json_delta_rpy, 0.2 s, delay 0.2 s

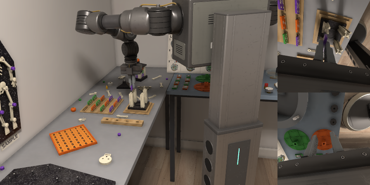R 463 -340 189, 0 1 -100, -95 30 0, 34. L 383 314 140, 0 0 -100, -50 -87 0, 5. Base. Camera -998 624 655, 90 -22 -37, -26 -96 -5

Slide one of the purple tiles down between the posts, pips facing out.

{"left": {"position": {"x": 0.1, "y": 0.2, "z": -19.6}, "grip": 0.00}}
